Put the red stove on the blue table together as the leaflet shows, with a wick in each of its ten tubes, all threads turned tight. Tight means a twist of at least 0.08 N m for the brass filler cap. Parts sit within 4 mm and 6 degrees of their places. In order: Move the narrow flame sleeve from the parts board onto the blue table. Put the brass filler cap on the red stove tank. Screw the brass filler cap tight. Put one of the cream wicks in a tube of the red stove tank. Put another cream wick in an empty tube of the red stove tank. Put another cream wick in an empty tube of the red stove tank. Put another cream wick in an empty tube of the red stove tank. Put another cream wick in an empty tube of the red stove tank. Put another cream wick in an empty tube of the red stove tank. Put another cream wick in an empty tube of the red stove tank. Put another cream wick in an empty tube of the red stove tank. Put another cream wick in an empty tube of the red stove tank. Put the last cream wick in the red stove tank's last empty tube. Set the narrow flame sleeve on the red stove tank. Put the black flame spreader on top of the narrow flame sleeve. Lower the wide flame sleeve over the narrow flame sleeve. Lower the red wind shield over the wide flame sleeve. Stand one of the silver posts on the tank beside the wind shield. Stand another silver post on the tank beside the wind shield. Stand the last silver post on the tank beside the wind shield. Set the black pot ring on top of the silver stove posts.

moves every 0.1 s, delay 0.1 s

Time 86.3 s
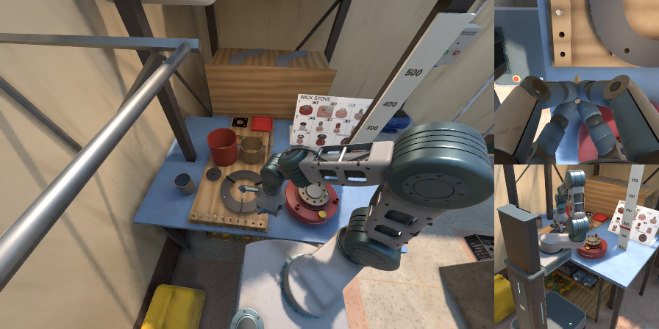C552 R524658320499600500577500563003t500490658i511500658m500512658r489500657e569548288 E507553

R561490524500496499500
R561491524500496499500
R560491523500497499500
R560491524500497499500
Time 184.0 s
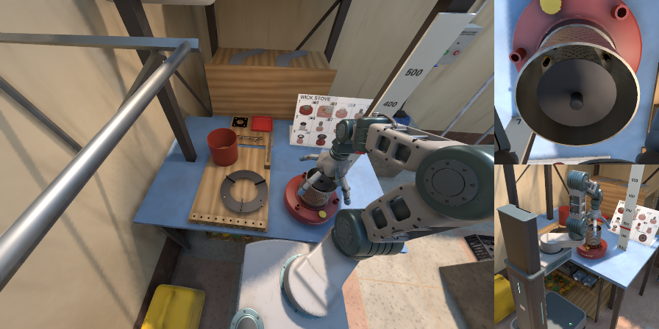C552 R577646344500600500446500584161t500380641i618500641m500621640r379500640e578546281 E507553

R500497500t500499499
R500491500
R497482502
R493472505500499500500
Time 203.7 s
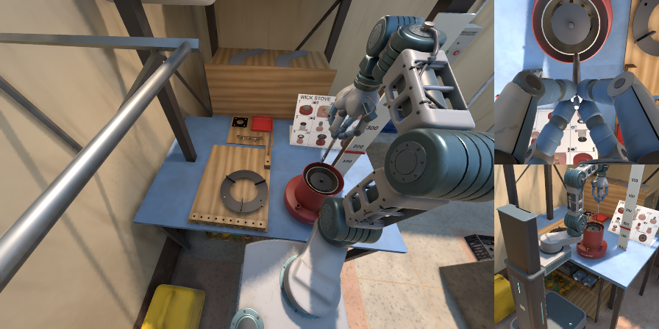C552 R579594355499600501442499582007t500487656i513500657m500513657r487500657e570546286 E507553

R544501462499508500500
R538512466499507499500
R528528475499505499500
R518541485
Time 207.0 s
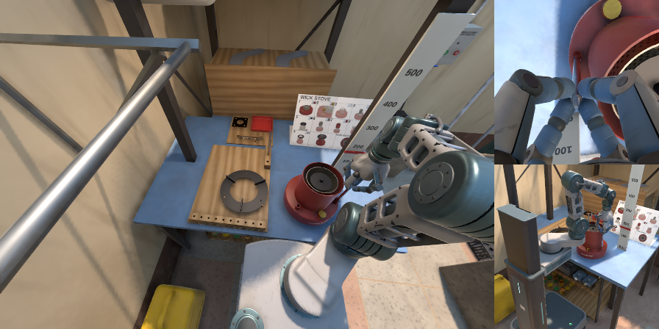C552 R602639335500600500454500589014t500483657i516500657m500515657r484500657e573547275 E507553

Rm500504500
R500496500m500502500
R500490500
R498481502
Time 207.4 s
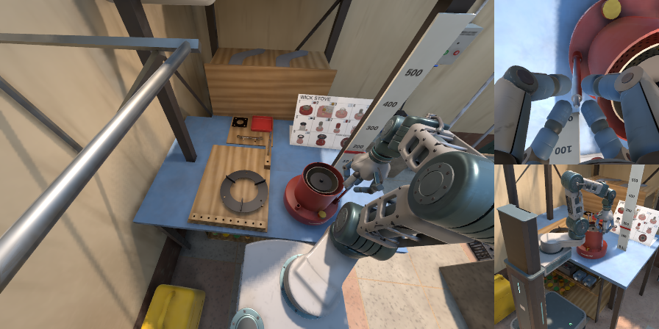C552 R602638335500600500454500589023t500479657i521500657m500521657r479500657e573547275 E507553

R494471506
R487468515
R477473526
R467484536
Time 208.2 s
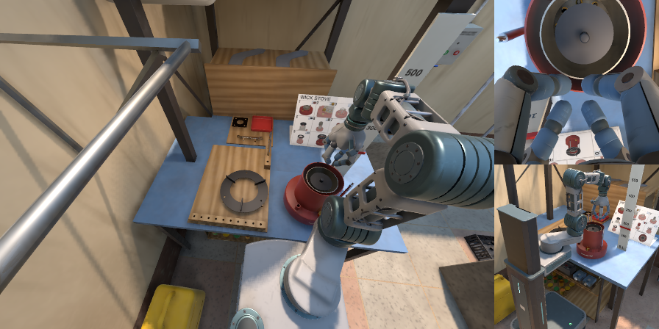C552 R581625357500600499454501589023t500479657i521500657m500521657r479500657e569546286 E507553

R456507548
R456507548
R456508548
R456508548
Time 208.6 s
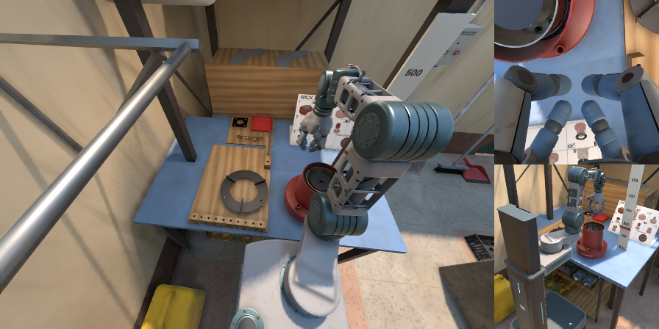C552 R562628377500600499454501589023t500479657i521500657m500521657r479500657e563547305 E507553

R456507548
R457509548
R457512547
R461519543
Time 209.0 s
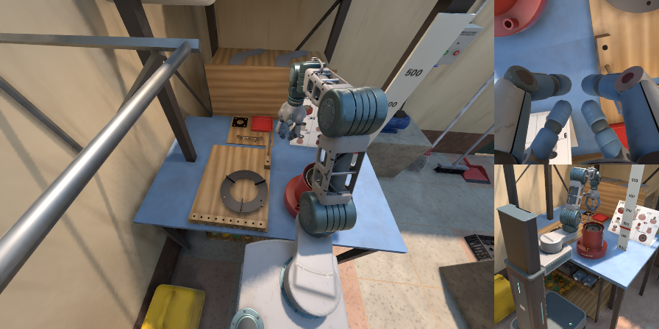C552 R544631397500600499454501589023t500479657i521500657m500521657r479500657e553552325 E507553

R468530536
R479539525
R490543513
R497537505
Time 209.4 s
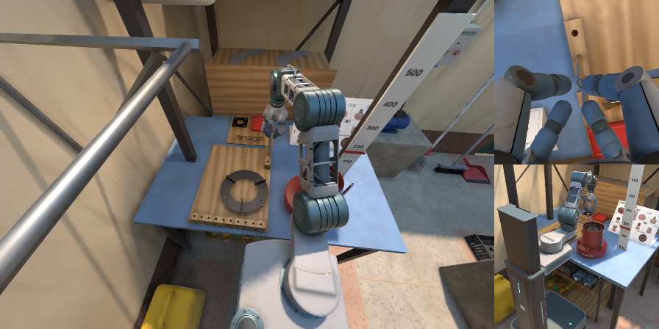C552 R531645410500600499454501589023t500479657i521500657m500521657r479500657e544562340 E507553

R500526501
R501514500
hold
R501501500
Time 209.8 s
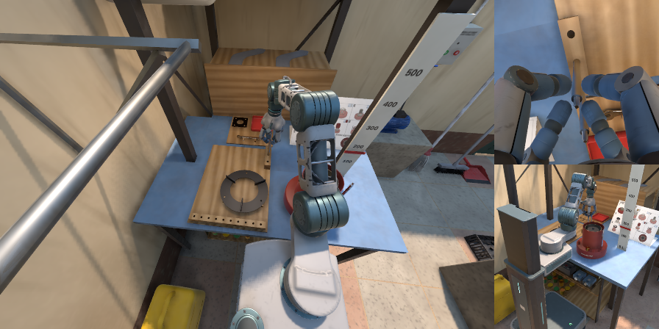C552 R531654410500600500454500589023t500479657i521500657m500521657r479500657e543565344 E507553

hold
hold
R500500500500499500500t500504500i496500500m500495500r505500500
R500500500500498500500
R500500500500499500500t500504500i496500500m500495500
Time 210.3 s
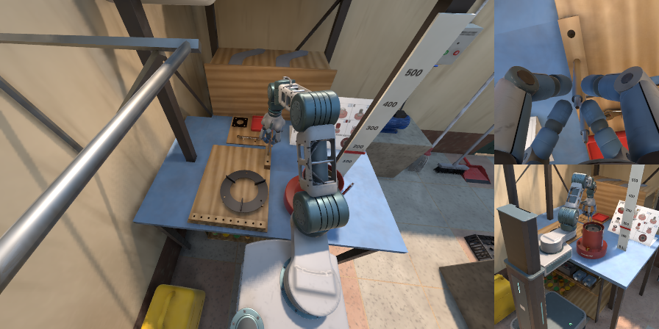C552 R531654411500600500453500588019t500481657i519500657m500519658r481500657e543565344 E507553

R500499500500501500500t500504500i495500500m500495500r505500500
R500499500500500500500t500504500m500495500r505500500
R500500500t500504500i495500500m500495500r505500500
Rt500501500i499500500m500499500r501500500
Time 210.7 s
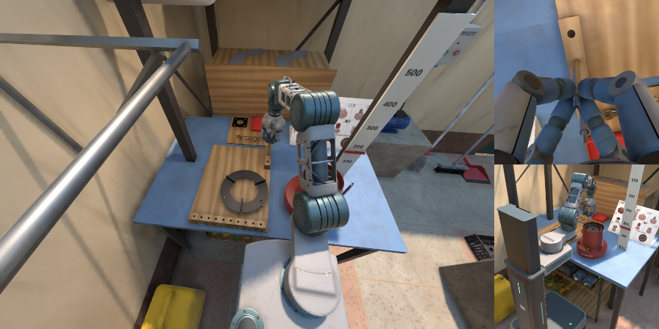C552 R531654411500600500453500588010t500485657i515500658m500514658r486500658e543565344 E507553

R501499500500502500500t500503498i494500496m500493496r506500496
R500494500t500507496i488500493m500487493r512500493
R500485500t500509494i485500491m500484490r515500491
R501470499t500509495i486500492m500486491r514500492
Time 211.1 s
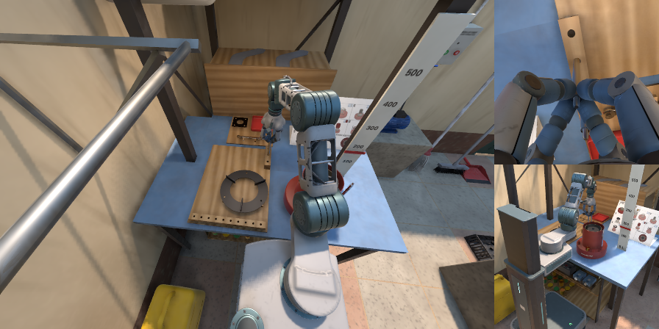C552 R531653410500600500454500589007t500486657i513500657m500513657r487500657e543565343 E507553

R503458497500502500500t500508496m500486492
R510453490500508500500
R519455481500515500500i487500493
R531465469500524500500
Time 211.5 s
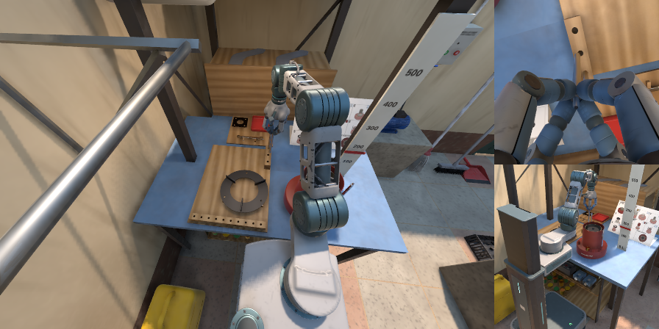C552 R534635408500600501461499592007t500487656i513500656m500512657r487500657e545560338 E507553

R541476459499532500500
R547485454499536500500
R548490452499537500500
R548492452499538500500
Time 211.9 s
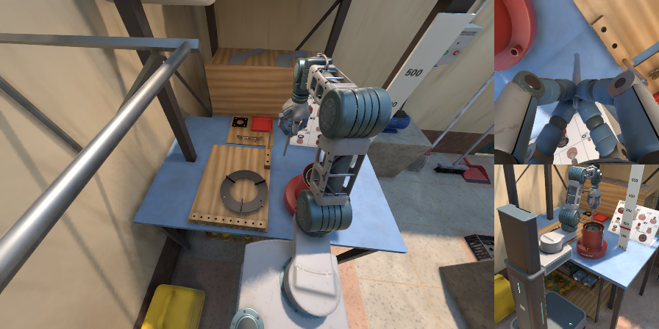C552 R551626391500600501506499600007t500487656i513500656m500512657r487500657e552551322 E507553

R547494453499537500500
R540501460499532500500
R532509468499525500500
R520514481499515500500
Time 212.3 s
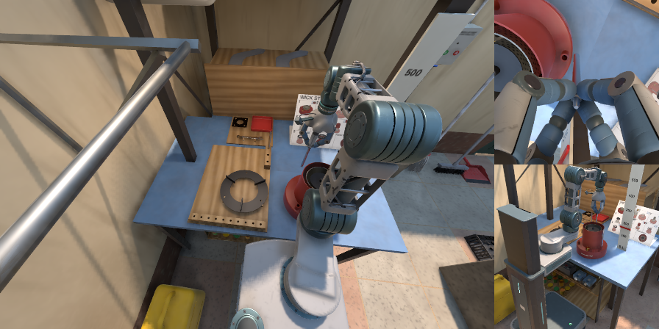C552 R569625374500600501553499585007t500487656i513500656m500512657r487500657e558547304 E507553

R509514491499507500500e505500497
R502509497e504500501
Re502500501
R500500500
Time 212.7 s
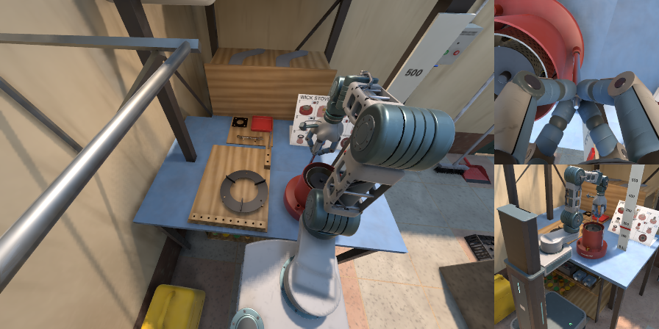C552 R573630370500600500561500579007t500487656i513500656m500512657r487500657e560546301 E507553

hold
hold
R500502500
R499505499
R499508499
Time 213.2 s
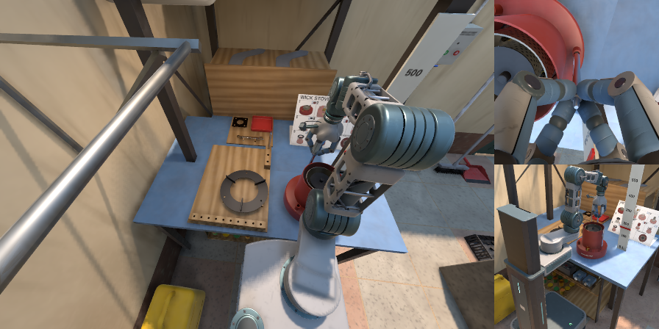C552 R573630370500600500561500579007t500487656i513500656m500512657r487500657e560546301 E507553

R499509499
R500513500
R501516500
R501516500
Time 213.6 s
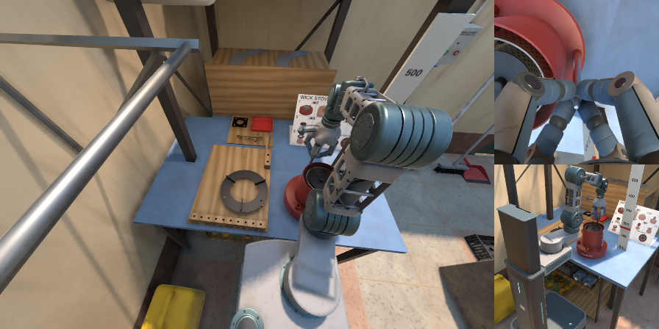C552 R573635370500600500561500579007t500487656i513500656m500512657r487500657e560546302 E507553

R501512500
R500506500
hold
hold
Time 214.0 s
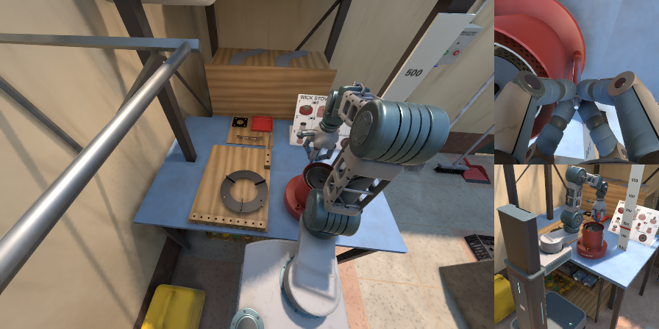C552 R573639370500600500561500579007t500487656i513500656m500512657r487500657e561547304 E507553

R500501500
hold
Rt500504498i493500497m500493497r507500497
R500500500t500499500i501500500m500501500r499500500
Rt500498500i502500500m500502500r498500500
Rt500496500i504500500m500504500r496500500
Rt500496500i504500500m500504500r496500500
hold
Rt500498500i503500500m500504500r496500500
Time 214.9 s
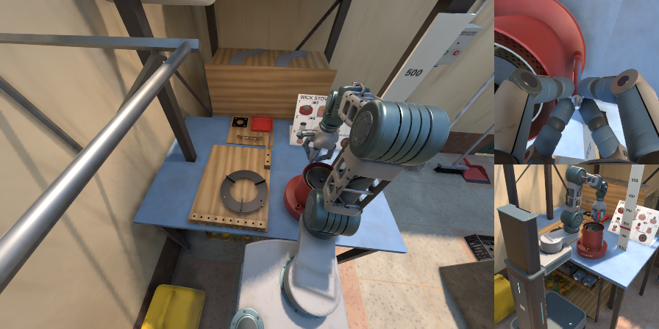C552 R573639369500600500561500579015t500483657i517500657m500516657r484500657e560547304 E507553

R500499500t500498500i503500500
R500493500m500503500
R500485501t500499501
R497474505t500499501
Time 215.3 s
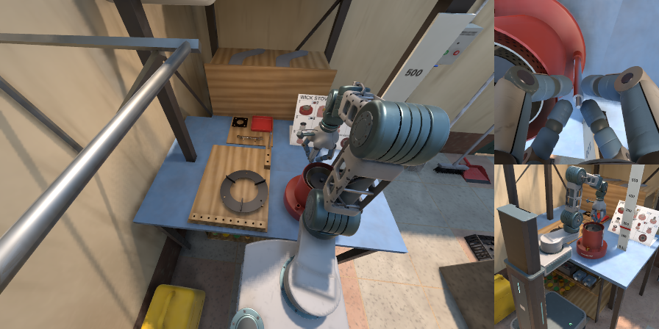C552 R573638369500600500561500579021t500480657i520500657m500520657r480500657e560547303 E507553

R492467512r499500500
R482471524
R472482537
R465496547
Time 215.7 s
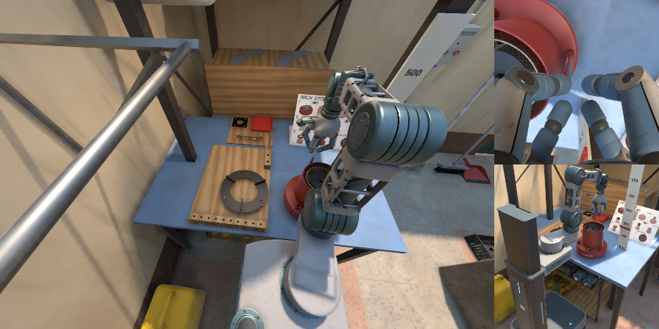C552 R569626375500600501561500579023t500479658i521500657m500521657r479500657e559547305 E507553

R461506553
R459511554
R459512555
R459514555
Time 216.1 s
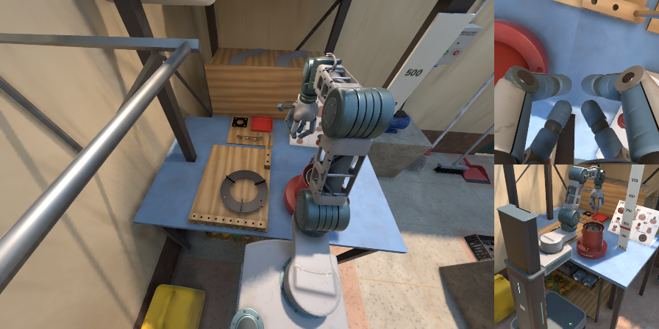C552 R553627395500600499561501579023t500479658i521500657m500521657r479500657e552551324 E507553

R461518553501500500500
R466528546
R472538538
R482544524
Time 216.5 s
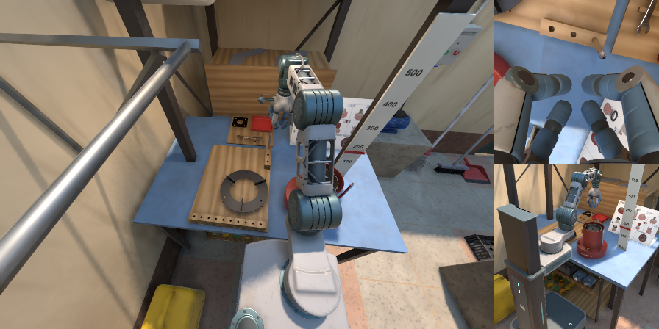C552 R537634416500600499561501579023t500479658i521500657m500521657r479500657e543565345 E507553

R491545512
R498535504501500500500
R500523501
R500511500
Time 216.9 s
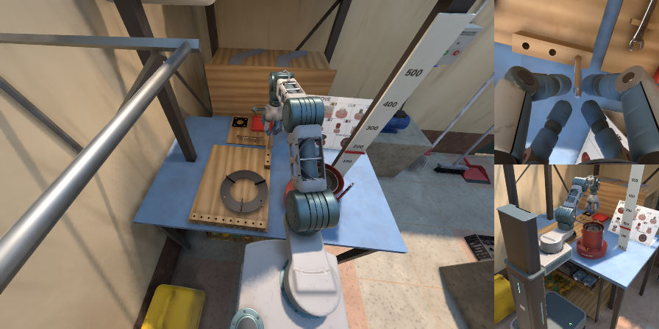C552 R532651423500600499561500579023t500479658i521500657m500521657r479500657e540574353 E507553

hold
R500500500
hold
hold
R500500500500499500500t500505500i496500500m500496500r504500500
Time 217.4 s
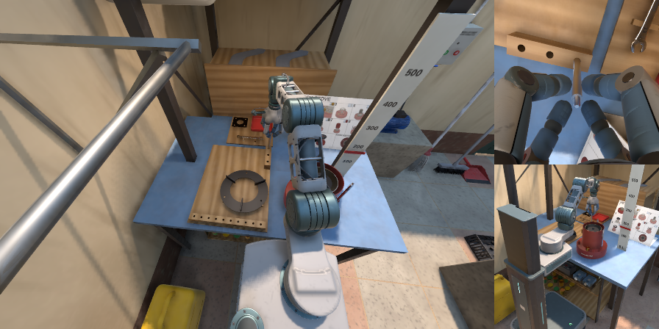C552 R532654423500600500561500579023t500479658i521500657m500521657r479500657e540575353 E507553

R500500500500498500500
R500500500500499500500t500505500m500495500
R500500500500501500500t500505500i496500500m500495500r504500500
Rt500505500i496500500m500495500r504500500
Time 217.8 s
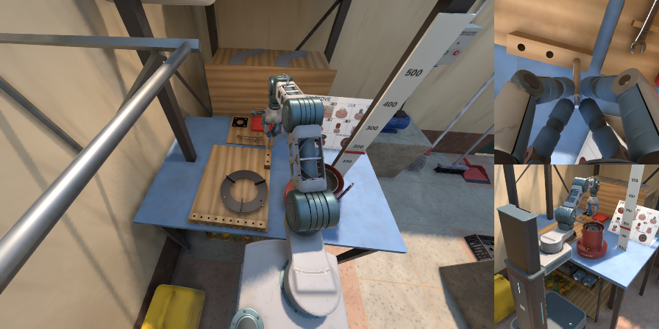C552 R532654423500600500560500580014t500484658i517500657m500517657r483500657e540575353 E507553

R500500500500499500500t500505500i496500500m500495500r504500500
R500500500500499500500t500500499i496500501m500500499r504500501
R500499500500501500500t500500499i501500500m500500499r504500500
R501495500500502500500t500505498i496500498m500494497r503500498
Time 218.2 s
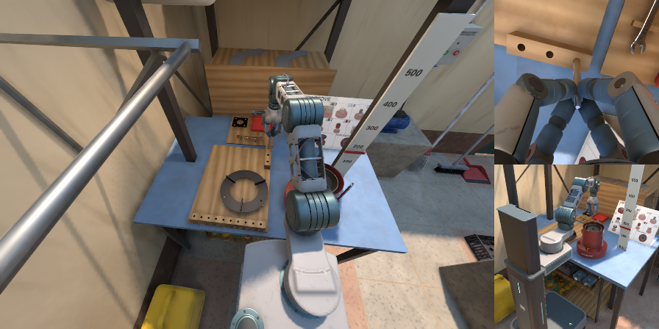C552 R532654423500600500560500580010t500486658i515500658m500515658r486500658e540575353 E507553

R500487500t500509496i490500494m500487494r508500494
R500473499t500512495i484500491m500482492r513500492
R498461498i484500491m500483491r514500492
R491454492500498500500r513500493
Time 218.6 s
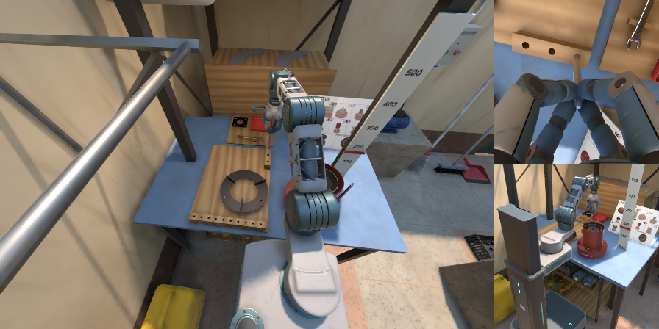C552 R532646423500600500561500579007t500489657i514500657m500514658r488500656e540573352 E507553

R482454484500496500500
R471463472500494500500r512500493
R464474461499493500500
R462483452499492500500
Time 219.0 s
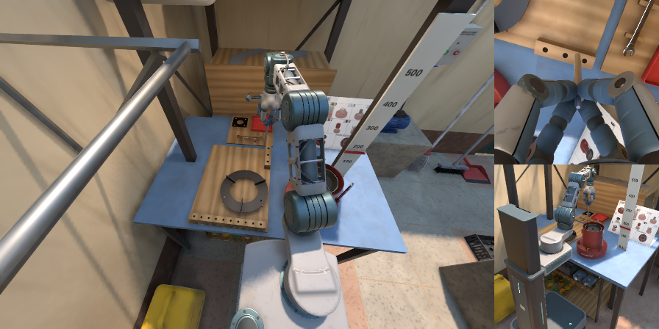C552 R523630414500600501556499583007t500489658i514500657m500514658r488500656e537565345 E507553

R465489447499491500500
R473493442499491500500
R482494439499491500500e508478451
R496494437499491500500
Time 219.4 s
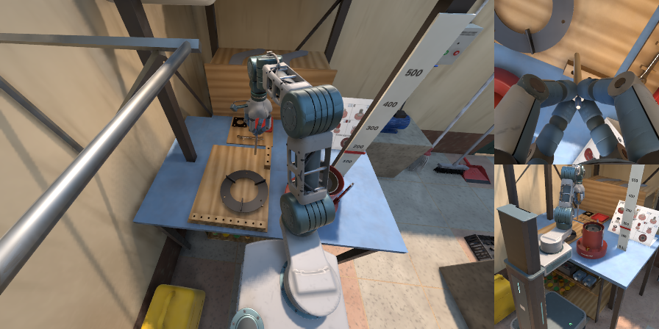C552 R510625391500600501545499589007t500489658i514500657m500514658r488500656e534553326 E507553

R511495438499490500500
R524496441499490500500
R534496445499491500500
R542497450498491500500
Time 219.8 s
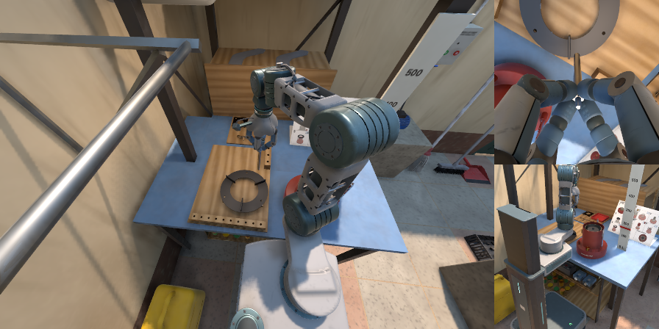C552 R516623366500600501532499595007t500489658i514500657m500514658r488500656e543546303 E507553

R546498453498491500500
R548499456498491500500
R550499457499491500500
R550501457499491499500
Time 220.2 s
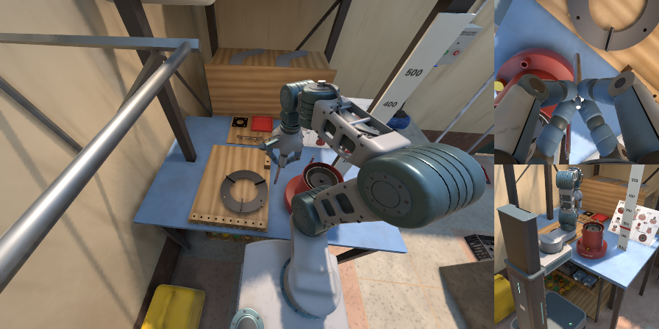C552 R535622347500600501519499598007t500489658i514500657m500514658r488500656e558549281 E507553

R548504458499491499500i484501491m501484491r512501493
R541509464499492500500i484501491m501484491r512501493
R532514471499494500500i484501491m501484491r512501493
R520515482498497499500i484501491m501484491r512501493
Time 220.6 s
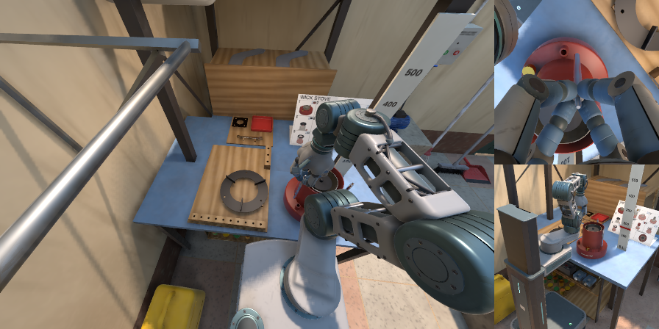C552 R554625331499600502507499600007t500489658i514500657m500514658r488500656e568557261 E507553

R509513491i484501491m501484491r512501493
Ri484501491m502484491r512501493
R500502500500500500500i484501491m502484491r512501493
R500500500i484501491m502484492r512501494
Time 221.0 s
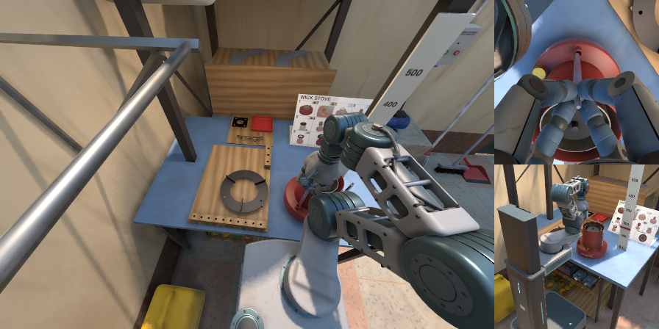C552 R558630327500600500505500600007t500489658i514500657m500514658r488500656e569560256 E507553

Ri484501491m502484492r512501494
Ri484501491m502484492r512501494
R500501500i484501491m502483491r512501493e507499501
R499504500i484501491m502483491r512501493e510498502
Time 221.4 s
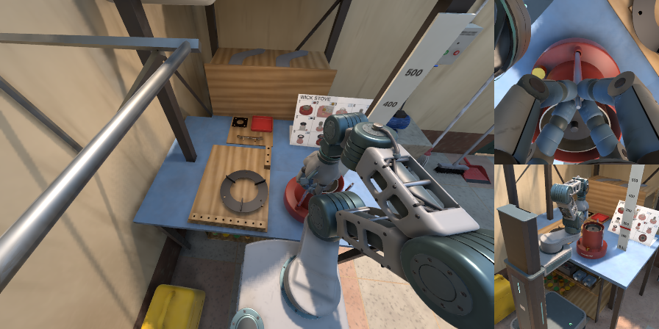C552 R558630327500600500505500600007t500489658i514500657m500514658r488500657e569560256 E507553

R500507500i484501491m502483491r512501493e516495504
R500508500i484501491m502483491r512501493e524491508
R501511500i484501491m502483492r512501494e528488511
R500515500i484501491m502483492r512501494e524486513
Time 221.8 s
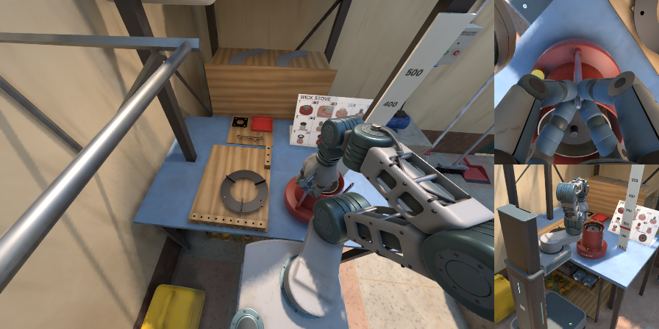C552 R558633327500600500505500600007t500489658i514500657m500514658r488500657e576557258 E507553

R499516500i484501491m502483491r512501493e517487513
R500514500i484501491m502483491r512501493e511490510
R500509500i484501491m502483491r512501493e506494506
Ri484501491m502483491r511501494e503497502
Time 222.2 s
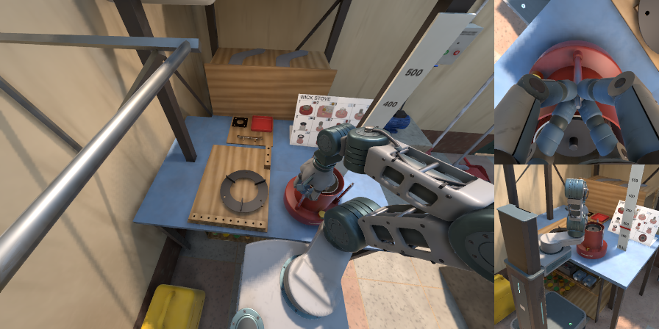C552 R557639327500600500505500600006t500489658i514500657m500514658r488500657e584552264 E507553

R500502500t501510495i484501491m502483491r511501494
Rt501510495i484501491m502483491r511501494
Rt501510495i484501491m502483491r511502494
Rt500507496i488501493m502487493r508501495
Rt500503499i496500498m501496498r503500499
